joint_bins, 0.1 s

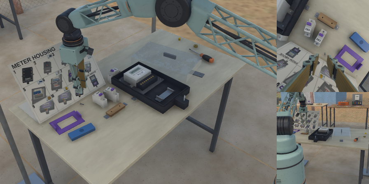R joints -18 65 48 -1 67 -5, 1036 318 111, -1 -1 -100, -39 92 -1, 34. Torso joints 158. Camera 82 963 966, 52 -58 -62, -74 -67 0

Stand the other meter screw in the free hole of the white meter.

127 132 125 128 127 123 49 128
